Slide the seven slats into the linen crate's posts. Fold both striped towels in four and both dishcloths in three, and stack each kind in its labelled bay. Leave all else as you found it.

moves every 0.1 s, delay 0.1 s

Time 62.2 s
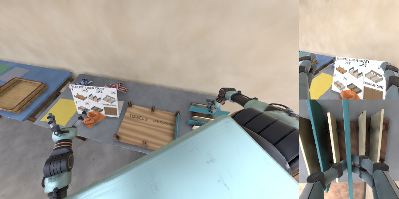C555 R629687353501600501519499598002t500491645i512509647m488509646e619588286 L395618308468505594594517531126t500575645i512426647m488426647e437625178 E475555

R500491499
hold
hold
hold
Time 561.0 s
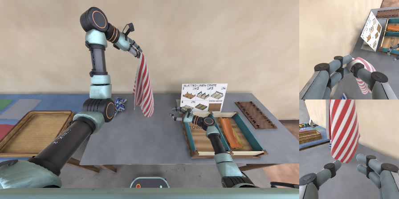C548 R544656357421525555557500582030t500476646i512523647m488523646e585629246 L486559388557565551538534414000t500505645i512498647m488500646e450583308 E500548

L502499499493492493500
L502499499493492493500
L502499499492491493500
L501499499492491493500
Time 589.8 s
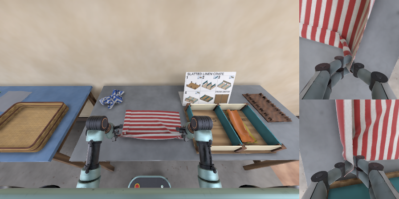C548 R555660317491598519500481598000t500496645i512504648m488504647e561634233 L446660317509598519521517404000t500505645i512498647m488500646e440634233 E500548

R501468529508500500500 L498468529508503500500
R501469529508500500500 L498469529508501500500
R502469529508500500500 L499469529507501500500
R502469529508500500500 L500468529508501501500
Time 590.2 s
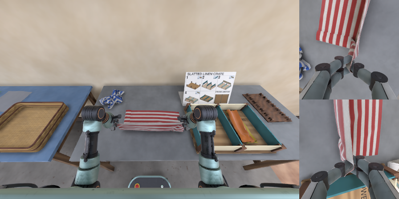C548 R555647330490595530500470595000t500496645i512504648m488504647e563633245 L445647330510595530517528406000t500505645i512498647m488500646e437633245 E500548

R501469529507500500500 L500469529508501501500
R501469530507500500500 L499469530508501500500
R501469530508500500500 L499469530508501500500
R501470529508500500500 L499470529507501500500
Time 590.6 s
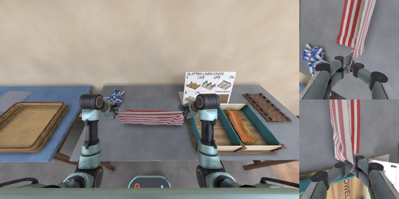C548 R556634343490591540500460592000t500496645i512504648m488504647e564630258 L445633343510591540515539409000t500505645i512498647m488500646e437630258 E500548

R501469529507500500500m500476486 L500470529507500500500
R501468530507500500500 L499468530508500500500
R501469530508500500500 L499469529508500500500
R501469529508500500500 L499469529507500500500
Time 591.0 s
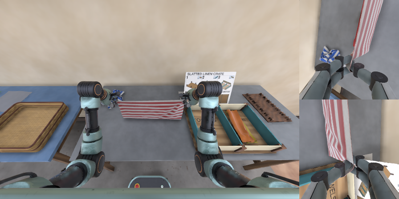C548 R556621357490587549500451587000t500496645i512504648m488504647e564625271 L445621356511586549515548413000t500505645i512499647m488500646e437625271 E500548

R501469528507500500500 L500469529507500500500
R501470529507500500500 L500469529508500501500
R500469531508500500500 L499469530508500501500
R500470530508500500500 L499470529507500500500
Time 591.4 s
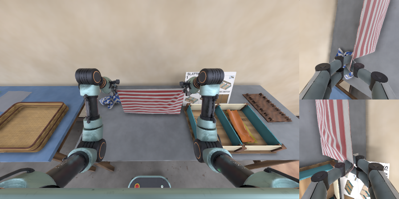C548 R556608370490581557500442582000t500496645i512504648m488504647e564618282 L445608369510581558514556419000t500505645i512499647m488500646e438618282 E500548

R501474525506500500500 L499474526506500500500
R501477521505500500500 L499478521506500500500
R501483515504500500500 L500483515505500500500
R501488510504500500500 L500488510
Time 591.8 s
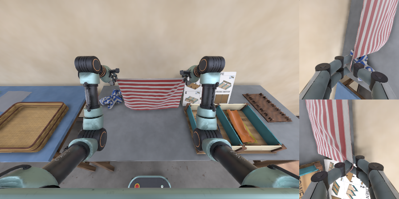C548 R556597381489576564500435576000t500496645i512504648m488504647e563611290 L444597381510576564514563424000t500505645i512499647m488500646e438611290 E500548

R500494504 L500493504
L500497500501500500500
hold
hold
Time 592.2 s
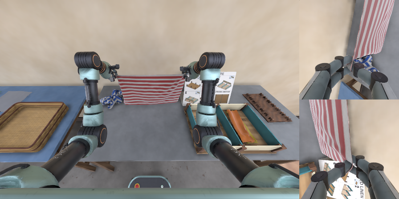C548 R556593385489574567500433574000t500496645i512504648m488504647e563609292 L444593384510574566514565425000t500505645i512499647m488500646e438609292 E500548

hold
hold
hold
hold
